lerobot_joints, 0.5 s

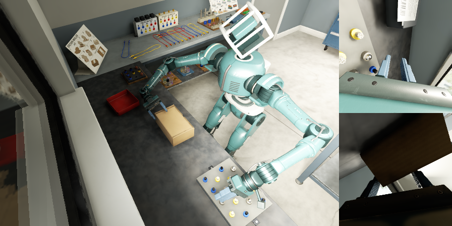R joints 73 42 -86 68 -12 64 -82, 547 -100 975, -3 99 -13, -95 1 30, 76. L joints 103 80 -105 84 -70 37 -118, 582 486 1014, 77 -23 -60, 54 -27 79, 27. Torso joints 362. Base. Camera 866 663 1831, -31 -62 -72, -86 50 -6
{"right_j1.pos": 72.8, "right_j2.pos": 42.0, "right_j3.pos": -86.2, "right_j4.pos": 68.4, "right_j5.pos": -11.7, "right_j6.pos": 63.9, "right_j7.pos": -82.1, "right_grip.pos": 69, "left_j1.pos": 103.4, "left_j2.pos": 80.0, "left_j3.pos": -105.4, "left_j4.pos": 83.8, "left_j5.pos": -70.1, "left_j6.pos": 37.0, "left_j7.pos": -118.1, "left_grip.pos": 25, "t1.pos": 362.3, "forward.pos": 0.0, "left.pos": 0.0, "turn_left.pos": 0.0}

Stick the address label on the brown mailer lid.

{"right_j1.pos": 72.9, "right_j2.pos": 42.0, "right_j3.pos": -86.3, "right_j4.pos": 68.3, "right_j5.pos": -11.9, "right_j6.pos": 64.0, "right_j7.pos": -82.2, "right_grip.pos": 69, "left_j1.pos": 97.7, "left_j2.pos": 74.4, "left_j3.pos": -106.1, "left_j4.pos": 63.0, "left_j5.pos": -50.7, "left_j6.pos": 31.4, "left_j7.pos": -129.9, "left_grip.pos": 29, "t1.pos": 362.0, "forward.pos": 0.0, "left.pos": 0.0, "turn_left.pos": 0.0}
